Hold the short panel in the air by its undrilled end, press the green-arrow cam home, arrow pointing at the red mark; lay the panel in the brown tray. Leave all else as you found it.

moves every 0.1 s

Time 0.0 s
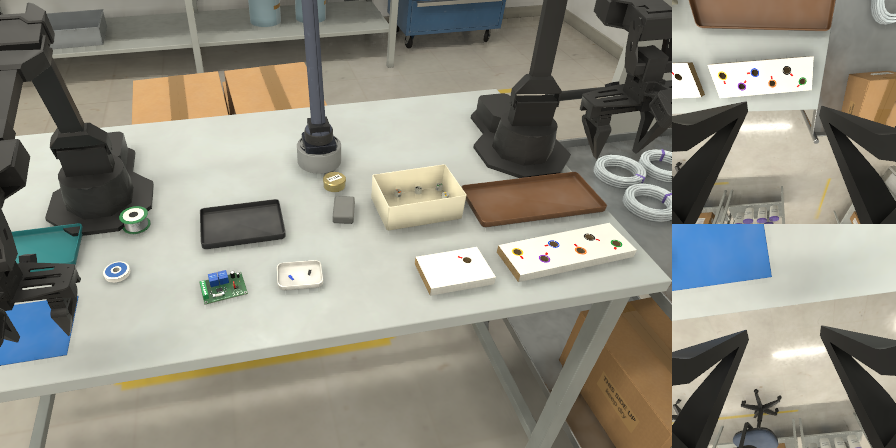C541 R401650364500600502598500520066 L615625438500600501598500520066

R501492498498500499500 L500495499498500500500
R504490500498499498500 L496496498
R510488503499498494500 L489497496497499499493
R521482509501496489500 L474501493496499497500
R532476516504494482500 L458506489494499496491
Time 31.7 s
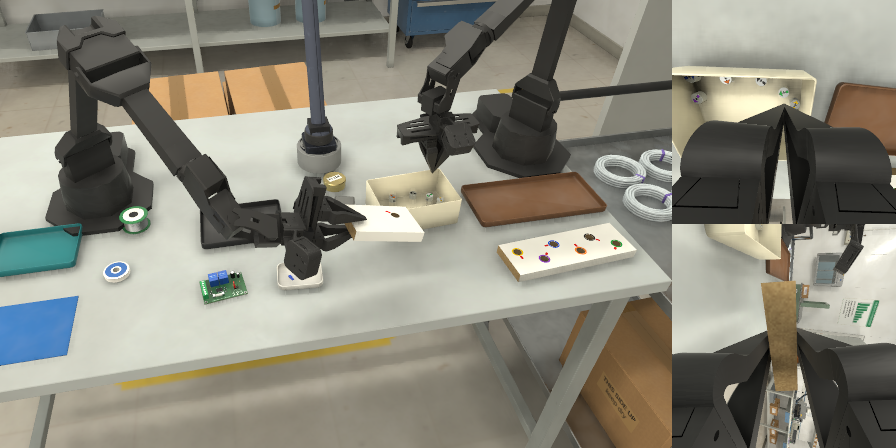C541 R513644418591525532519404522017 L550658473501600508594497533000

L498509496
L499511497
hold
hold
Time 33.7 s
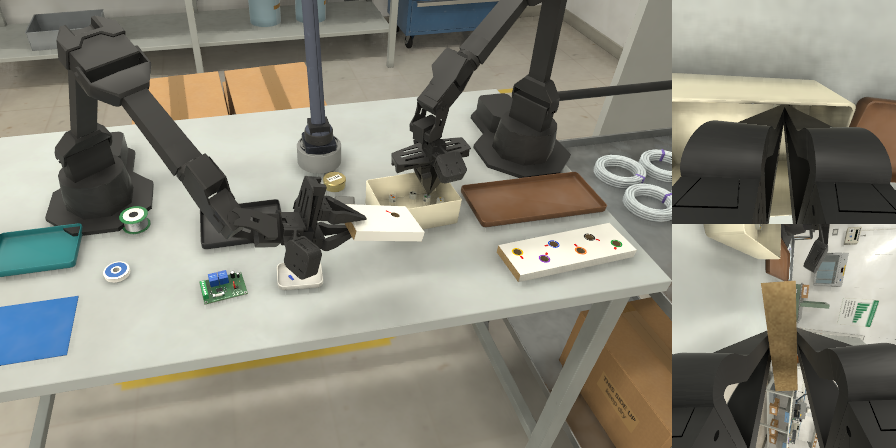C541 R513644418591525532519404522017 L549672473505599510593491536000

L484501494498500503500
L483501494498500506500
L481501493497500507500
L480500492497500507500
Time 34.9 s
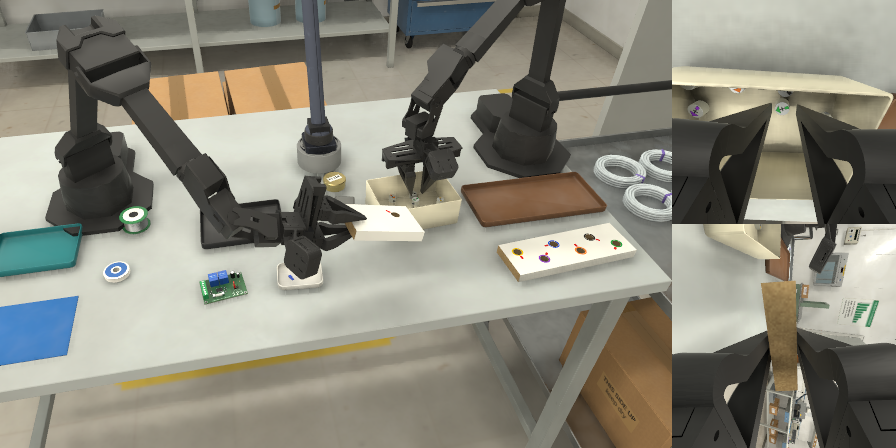C541 R513644418591525532519404522017 L544669471499600507594498535023

hold
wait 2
L499494498
L499496497499499502500
L499500495
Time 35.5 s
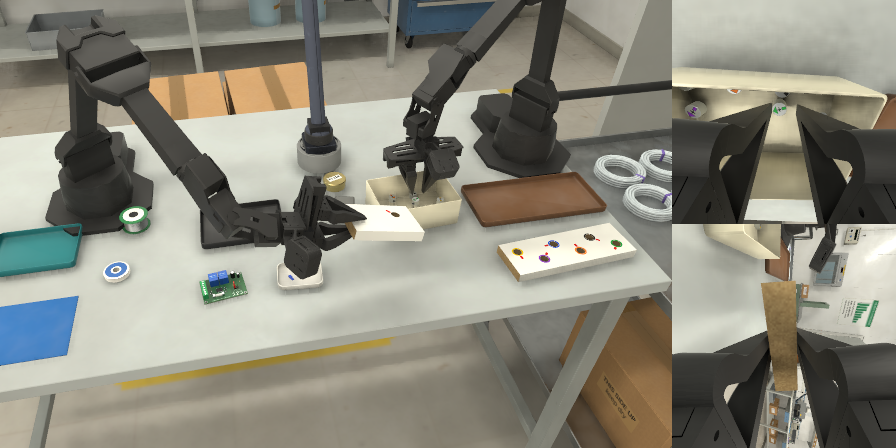C541 R513643418591525532519404522017 L544669471500600507594498535023

L499504494498498502500
L498508494499498501500
L498511496499498501500
L498511498
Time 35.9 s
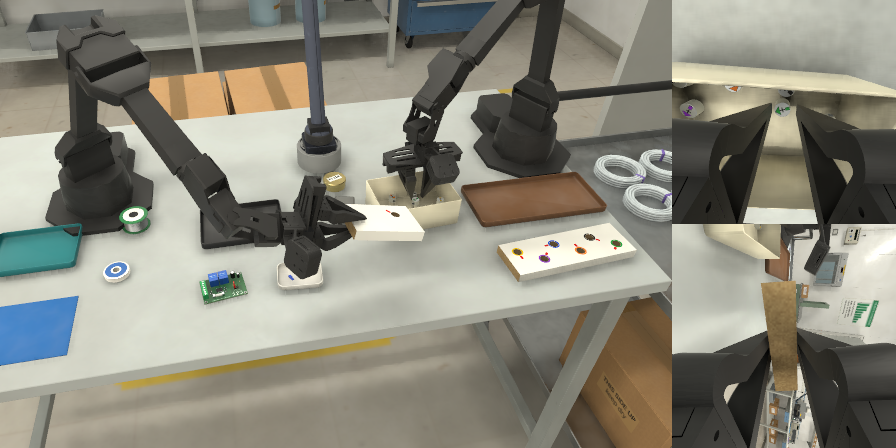C541 R513643418591525532519404522017 L544671470498600507593499537023

L498508499
hold
hold
hold
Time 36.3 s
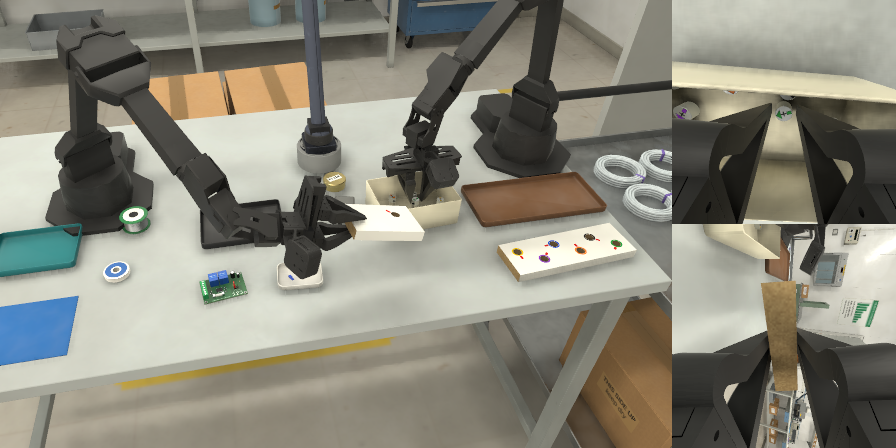C541 R513643418591525532519404522017 L543674470498600506593500537023

L499500501500500500478
hold
hold
hold
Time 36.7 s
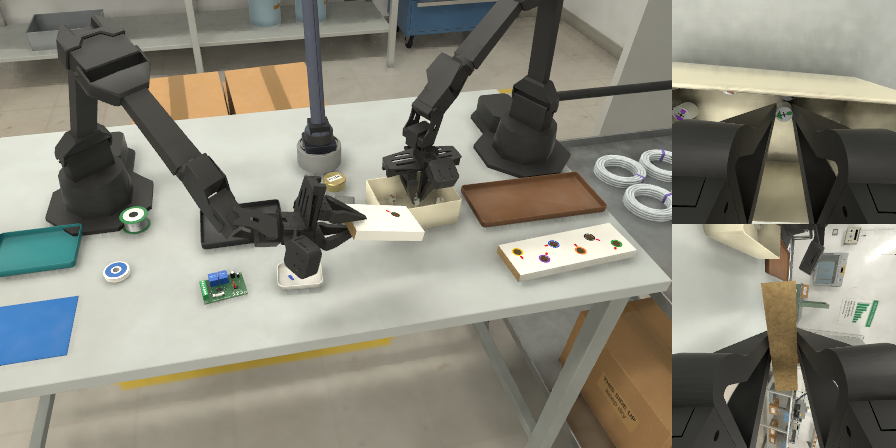C541 R513643418591525532519404522017 L543674470498600506593499538014

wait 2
L499494501
L499488501
L499477500
L497464498499500502500
L494451495497502504500
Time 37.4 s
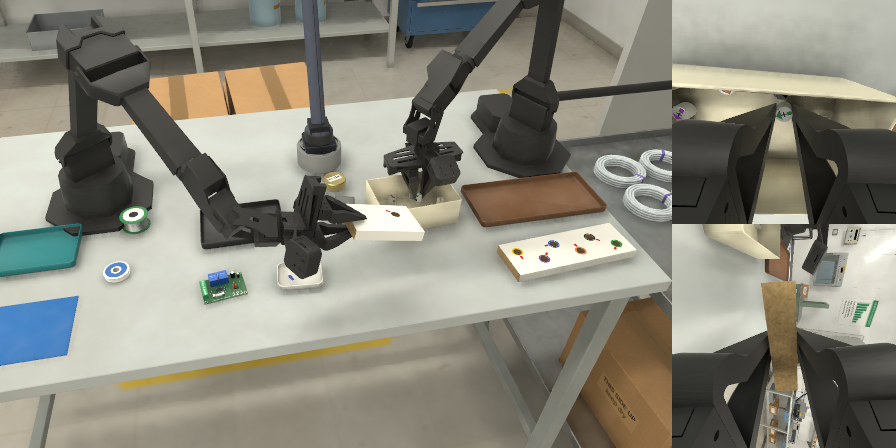C541 R513643418591525532519404522017 L545671471500600508593497538014

L493444493497504505500
R501478498498501496500 L493440491495510508500
R500479499499501496500 L493438487494516511500
R499479501500500496500 L492439481491521514500
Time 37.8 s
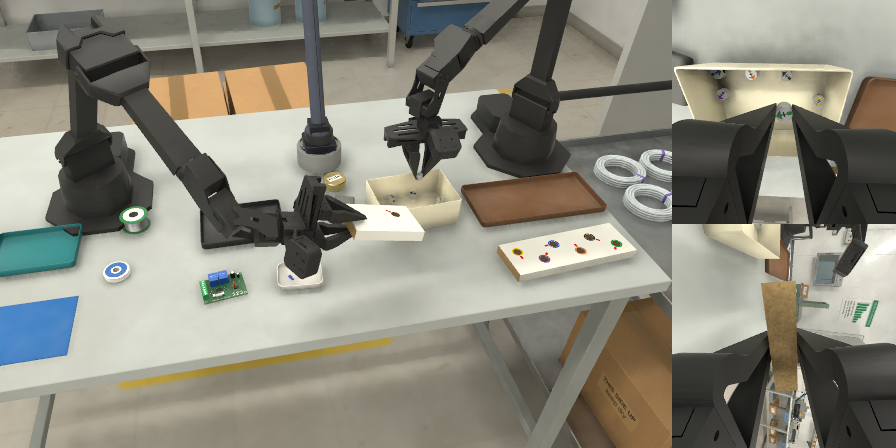C541 R513643418591525532519404522017 L543658469497600507595501531014

R499480502501500496500 L491440475489525515500
R499480502 L490443468487527516500
L488445463486528515500
R500480501 L488450458484527514500
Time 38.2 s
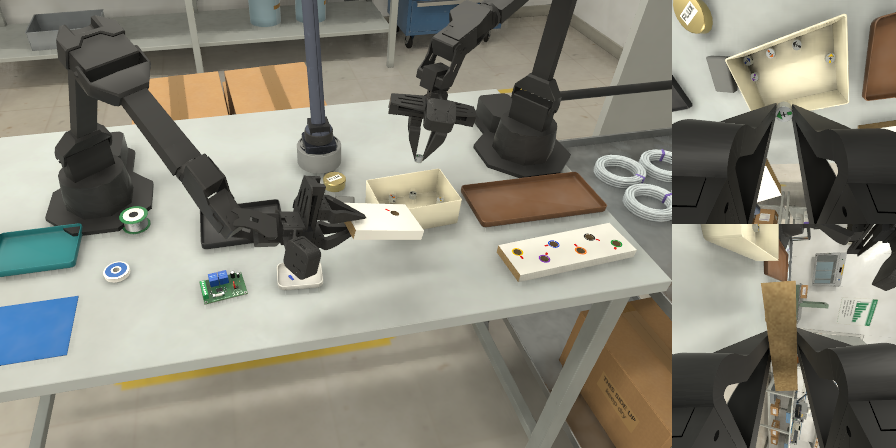C541 R513643418591524533518404520017 L541642462484599500599516499014

L487454455483527513500
L486461452482526511500
L484469448481526510500
L483477447480526509500
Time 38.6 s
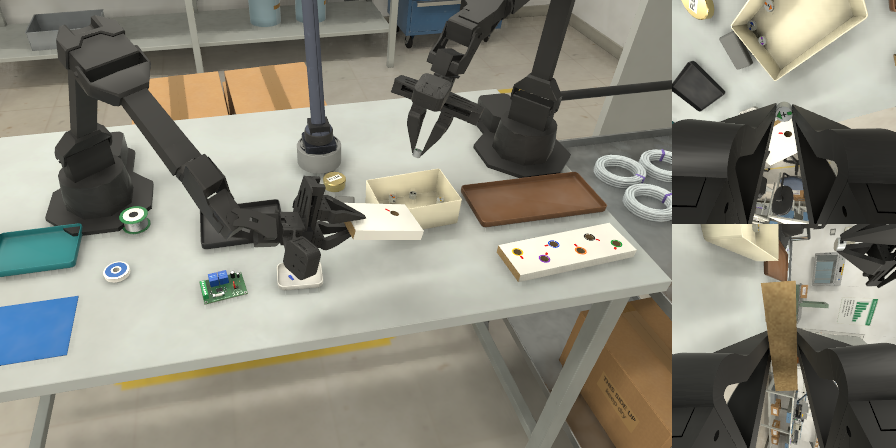C541 R513643418591524533519404520017 L537630446469595490588524460014

L483483446479525508500
L482493449480522506500
L482503453482519505500
L484510464486513504500
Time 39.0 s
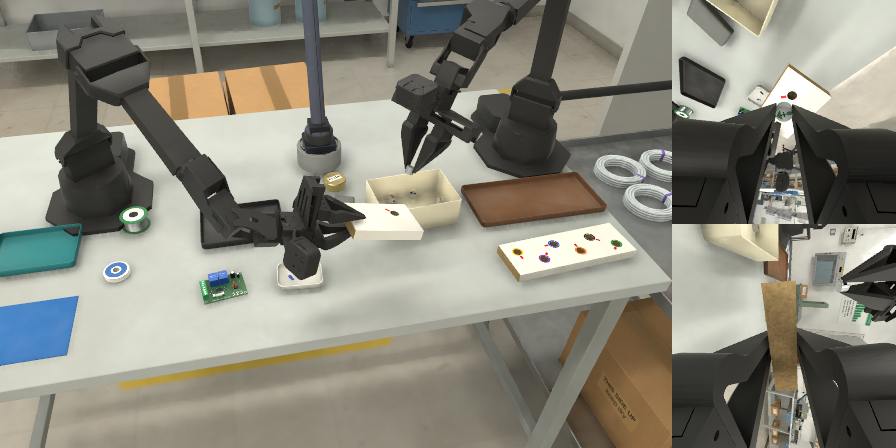C541 R513643418591524533519404520017 L532629431460590481571518432014

L487514474491508503500
L489513484
L491512491
L493508495
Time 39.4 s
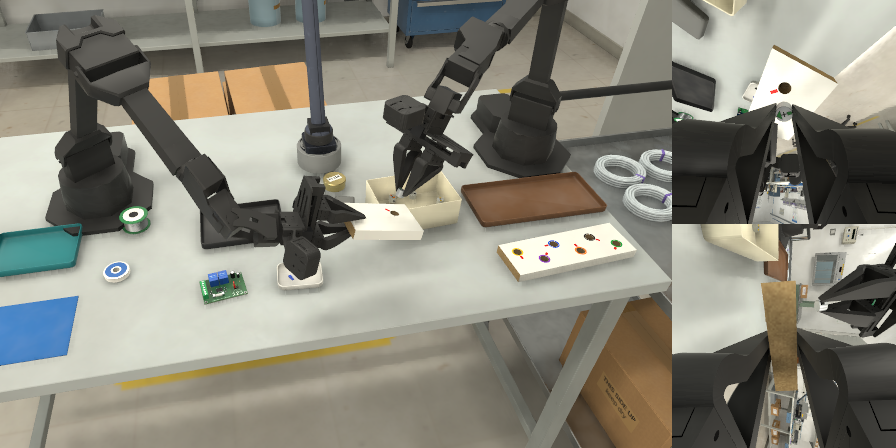C541 R513643418591524533519404520017 L528635425457588478566514426014

L495506498498500501500
hold
hold
hold
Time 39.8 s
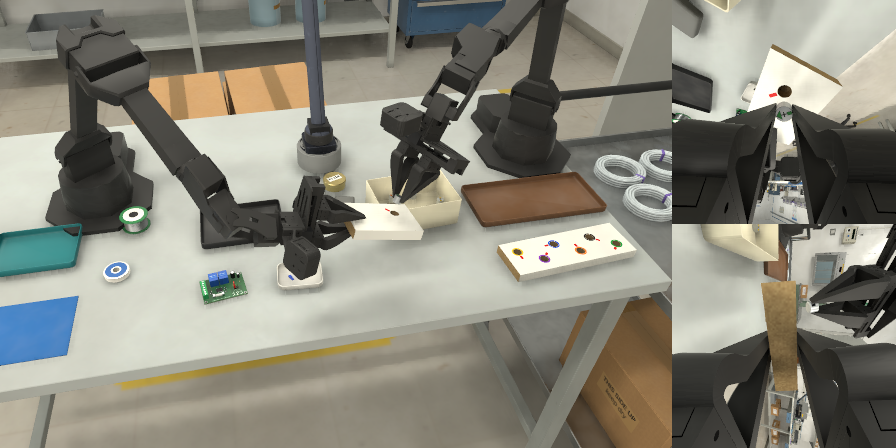C541 R513643418591524533519404520017 L527637424457587478566514426014

hold
L498501500499498501500
L498505500498496501500
L496509501498495502500
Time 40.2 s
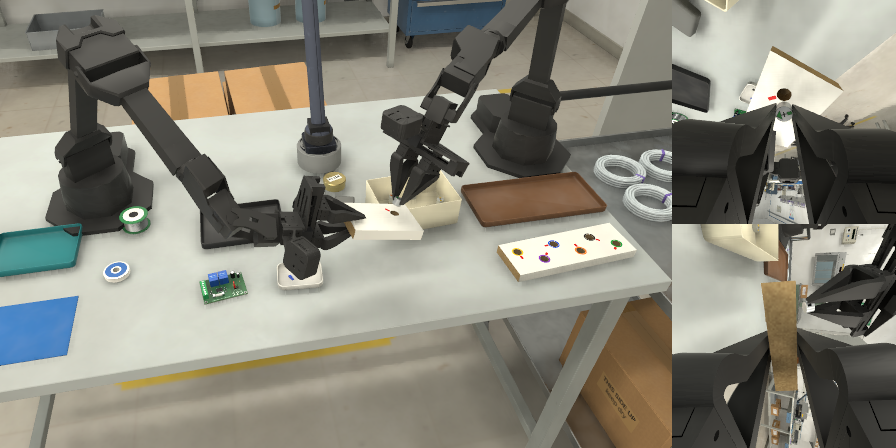C541 R513643418591524533519404520017 L527639424457587476568514428014

L495511501498496501500
L495509501
L496506500499499501500
L497503499
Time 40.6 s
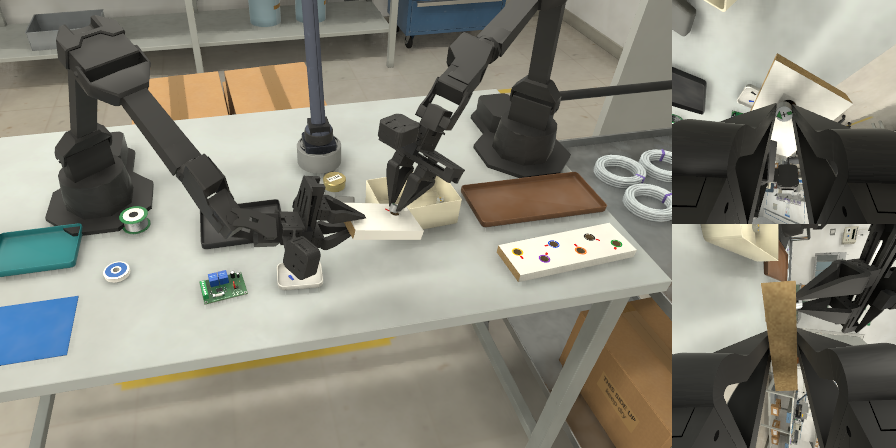C541 R513643418591524532519404520017 L526643425458587474570513430014

hold
L499500500
R501479501 L500500501
L501501502
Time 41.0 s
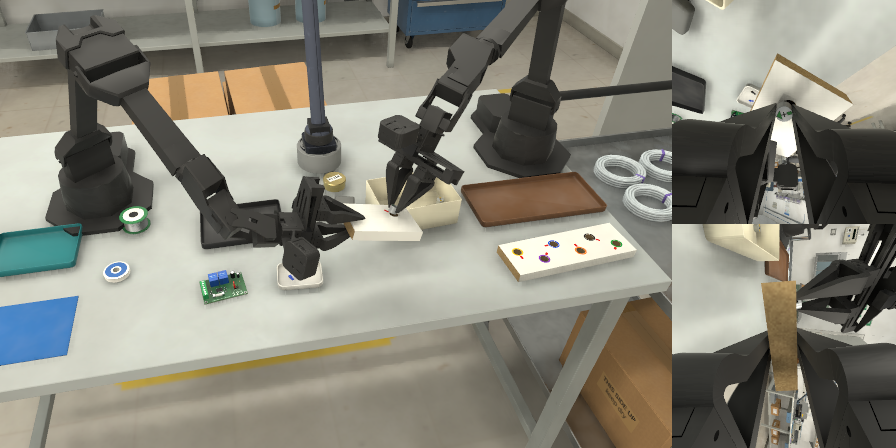C541 R512644418591525532519404520017 L526643425457587474570514430014

L501501502500500500500
L501500502502501498500
L501500501504501496500
L500499500507501493500
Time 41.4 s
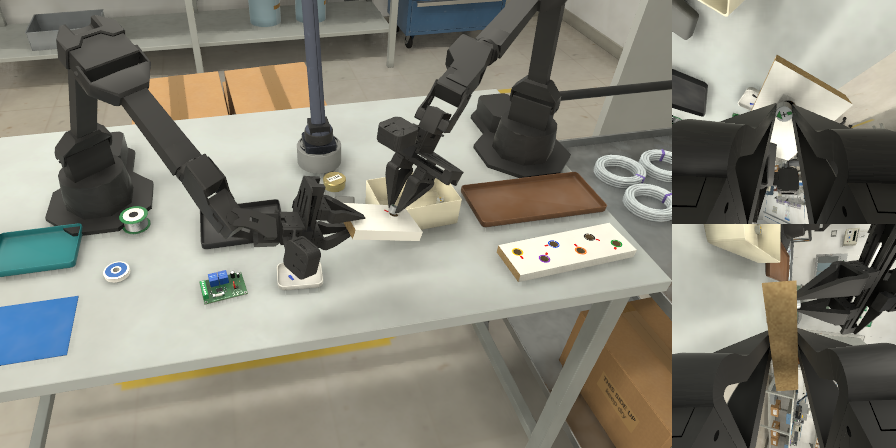C541 R512644419591525533519404521017 L526644425459588477570514430014

L500500499509501492500
L500500498510502490500
L500500498510502490500
L500500498509502491500
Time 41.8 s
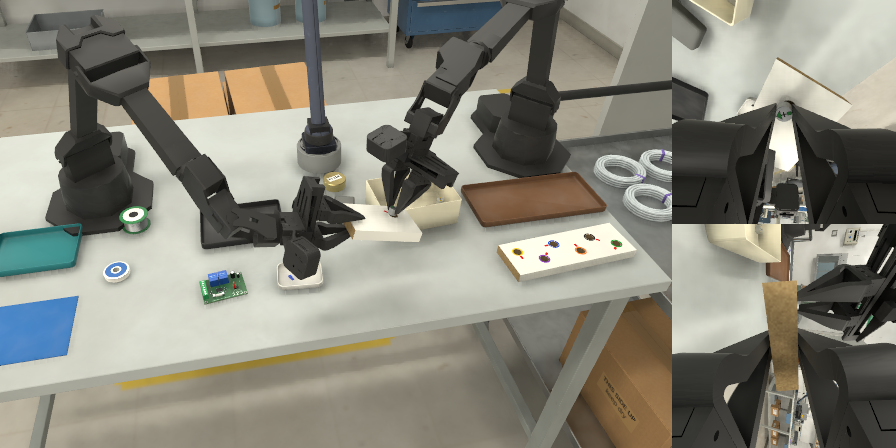C541 R512644419591525533519404521017 L526644425468594488570515431014

L500500497508501492500
L500501497506501494500
L500501497504501495500
hold
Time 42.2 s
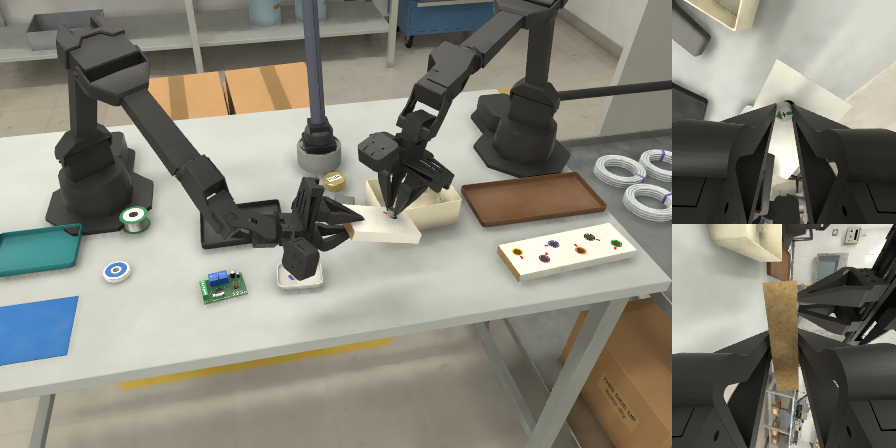C541 R512644418591526533519404521017 L525644425474596495570515431014

L501501497
hold
L501501498
hold
L502499499
L503497499
L504492500
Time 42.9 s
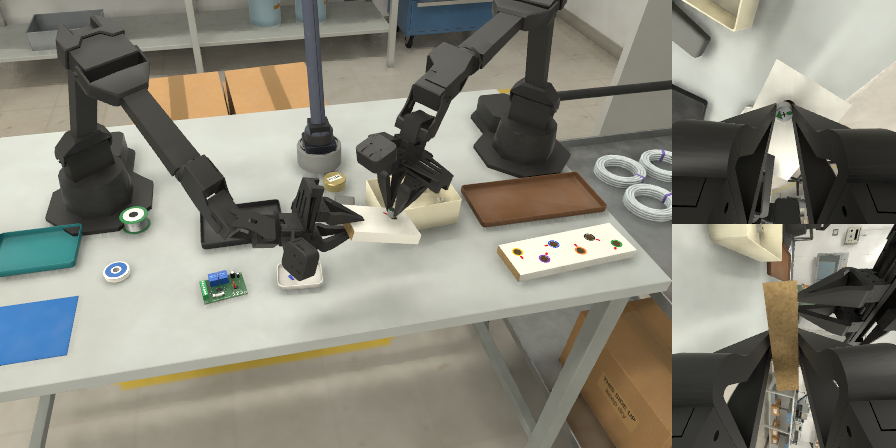C541 R512644418591526533519404521017 L525645425475597495570515430014

L505487500
L507483499
L506478498498499502500
L505476496495498505500
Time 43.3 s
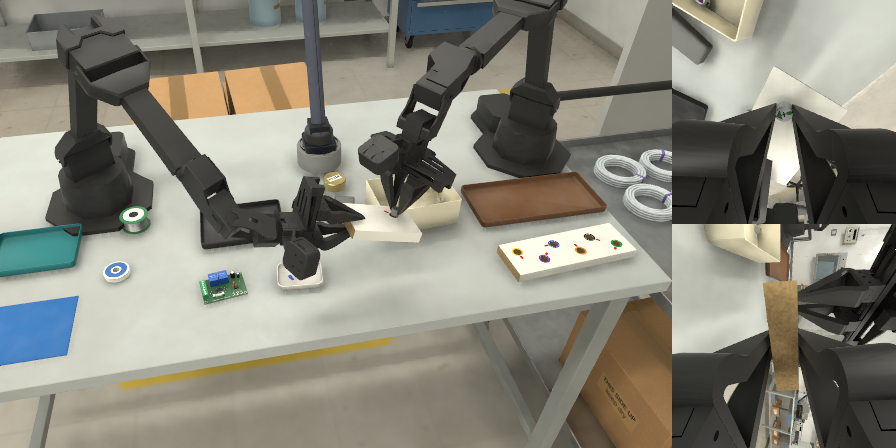C541 R512644419591525533519404520017 L527644426477597498570515431014

L503474496492498508500
L501476497489498510500
L499481497487498512500
L498484497486497513500
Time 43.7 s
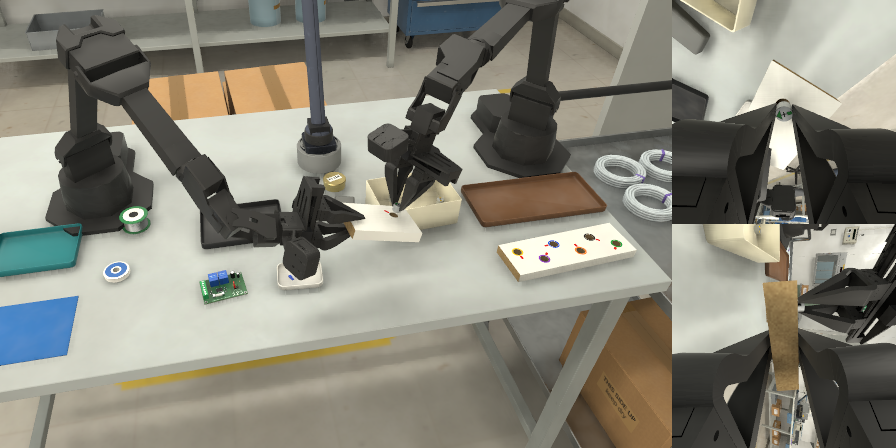C541 R512644419591525533519404520017 L527642425469594489571515431014

L499484496485497514500
L500484496485497513500
L500484495486497513500
L499484496488497511500
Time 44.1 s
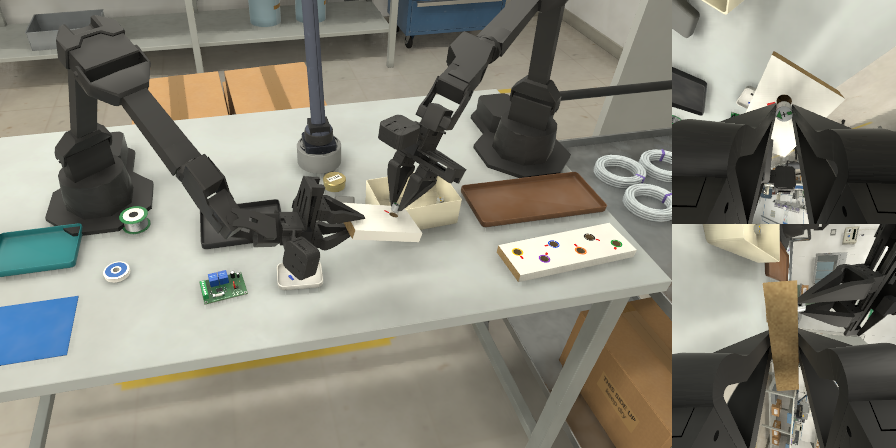C541 R512644419591525533519404520017 L527642424458588476570515431014

L499484497491498509500
L500484498
L500484498495499504500
hold
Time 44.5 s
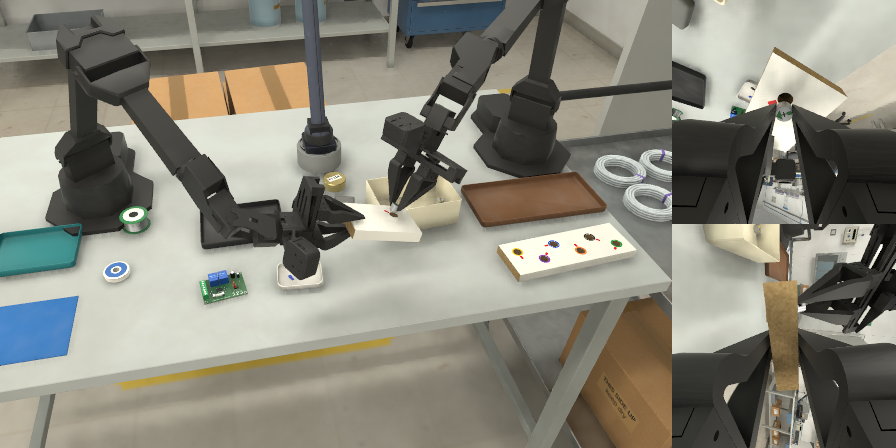C541 R512644419591525533519404520017 L527642424455585473571515431014

hold
L501488499
L501491499498500502500
L500494499499500502500
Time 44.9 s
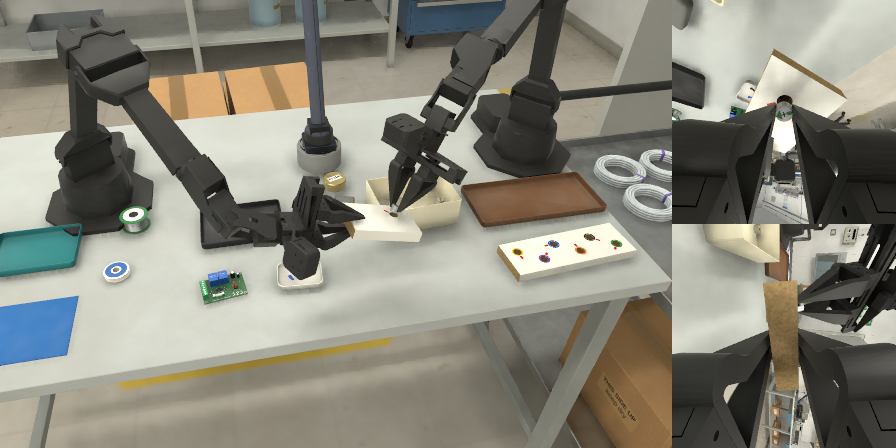C541 R512644419591525533519404520017 L527643424455585472571515431014

L499497498
L498500498
L497503499499500501500
L497503499
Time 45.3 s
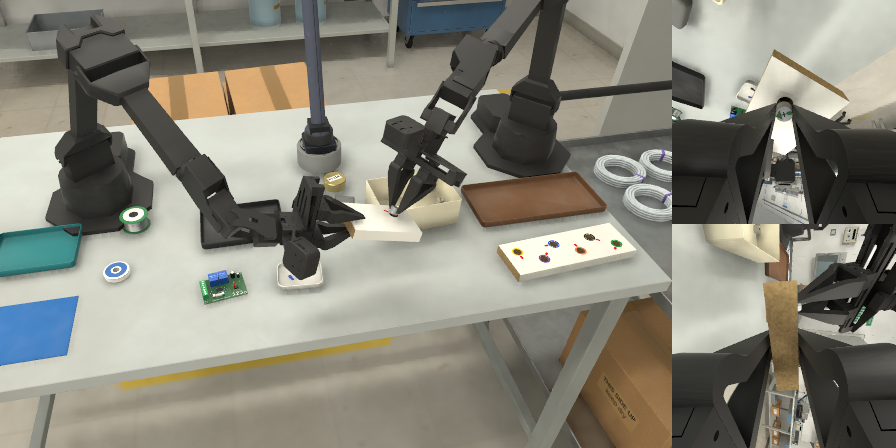C541 R512644419591525533519404520017 L527644424454585472571516431014

L498501500
L498500500
L498499501
L499500502
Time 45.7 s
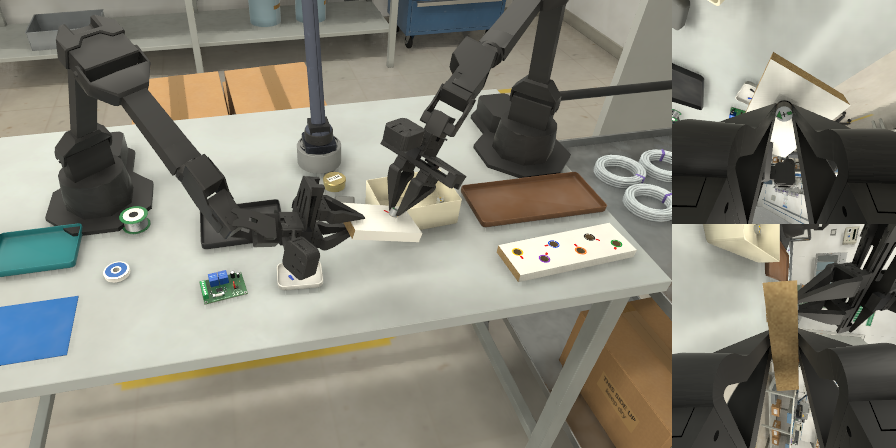C541 R512644419591525533519404520017 L527645424454585472571516431014

L500501503
L500501503500501500500
L500500503501501500500
L500499503503502498500
